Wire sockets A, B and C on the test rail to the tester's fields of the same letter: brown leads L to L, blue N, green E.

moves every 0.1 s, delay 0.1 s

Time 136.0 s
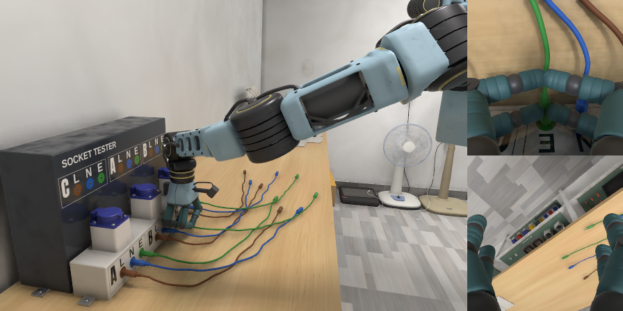C515 R633512503500600500419500441112t519434631i519566631m481566631r481434631e708468499 L471598444500600500471500404000t519505608i519494609m481491607r481509607e514521385

L504491499t500517501i500485500m500487502r500512502
L508481498500502499500t500518502i500482501m500485503r500514503e494490487
L521472496500509499500m500485503r500515503
L536470497500519500500i500492501m500493501r500507501
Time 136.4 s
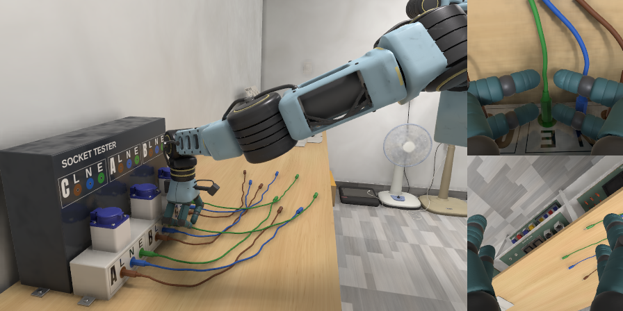C515 R632512504501600500419500441112t519434631i519566631m481566631r481434631e708468499 L472595444500600500471500404017t519518608i519484608m481483608r481517608e513520383

L549476507500531500500t500501500
L555485520500539499500
L555493532499543498500r500499500
L552497538499545499500
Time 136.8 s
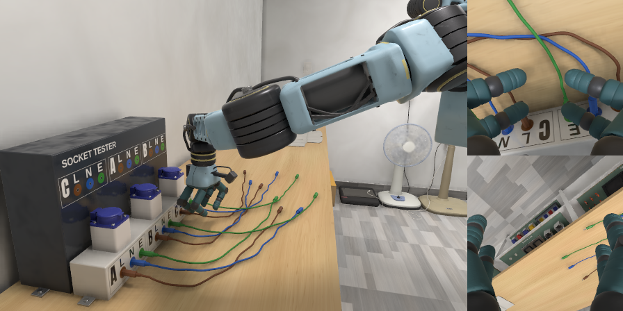C515 R633511503500600500419500441112t519434631i519566631m481566631r481434631e708468499 L486587446500600500443500418031t519523609i519477609m481476609r481524609e512517375

L550499540499545499500
L549499540500545499500
L549499540500543499500
L548499539500539500500
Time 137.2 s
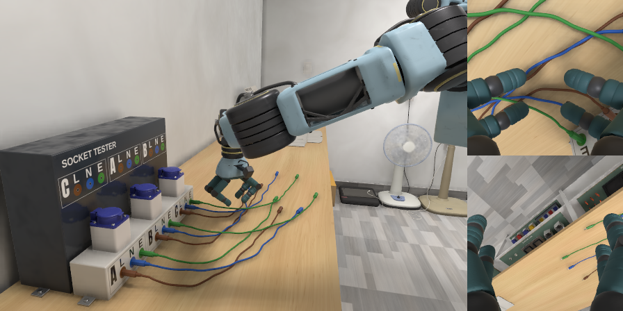C515 R633512504500600500419500441112t519434631i519566631m481566631r481434631e708468499 L504586460501600498408500460030t519523609i519477609m481476609r481523609e514520385

L542499534500531500500
L534499528500523500500
L521499517501513500500
L510499507501506500500
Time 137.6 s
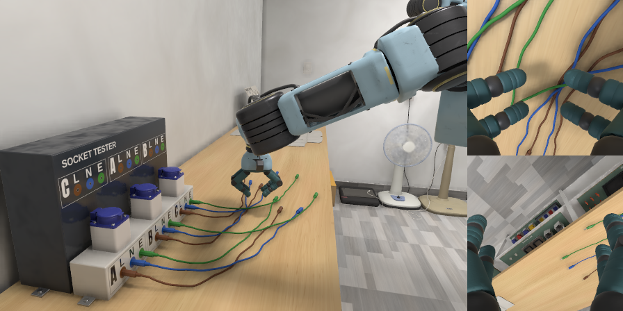C515 R633512504500600500419500441112t519434631i519566631m481566631r481434631e708468499 L519586473500600498400500500030t519523609i519477609m481476609r481523609e518522398

hold
hold
L500500499
B501499499
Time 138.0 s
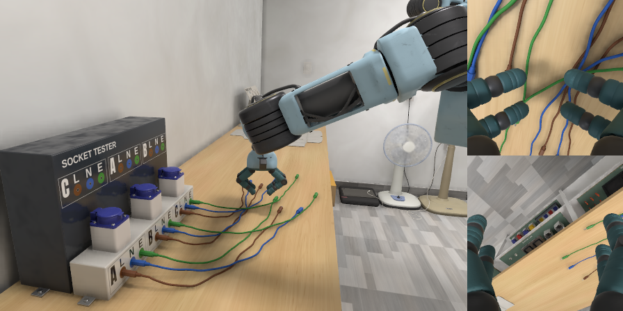C515 R633512503500600500419500441112t519434631i519566631m481566631r481434631e708468499 L521586475500600498400500506030t519523609i519477609m481476609r481523609e518522400

B506496491
B516488475
B527479458
L502500504499500500500 B536472445
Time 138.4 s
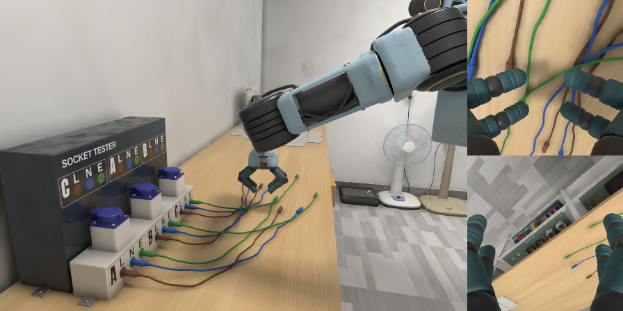C515 R636511505501600500417501444112t519434631i519566631m481566631r481434631e712468500 L524586481500600499400500509030t519523609i519477609m481476609r481523609e519522407

B541468437
B542466434
B540467437
B536471445
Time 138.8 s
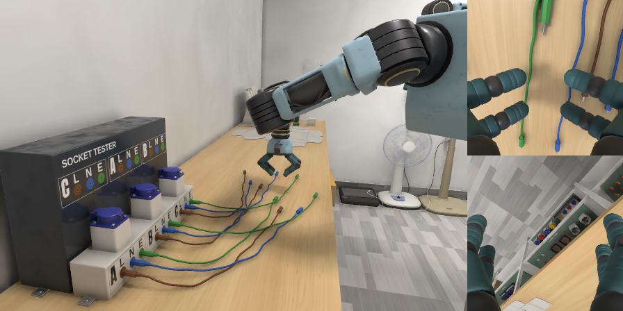C515 R658512527500600499409500460112t519434631i519566631m481566631r481434631e730468505 L543586523500600498404501527030t519523609i519477609m481476609r481523609e524522449

B528478456
B517486472
B507495489
L497499496
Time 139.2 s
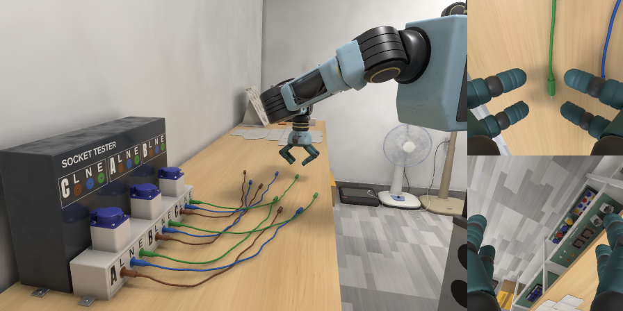C515 R677512539500600499404500472112t519434631i519566631m481566631r481434631e746468507 L562586550499600498408500539030t519523609i519477609m481476609r481523609e533522479

hold
hold
hold
hold
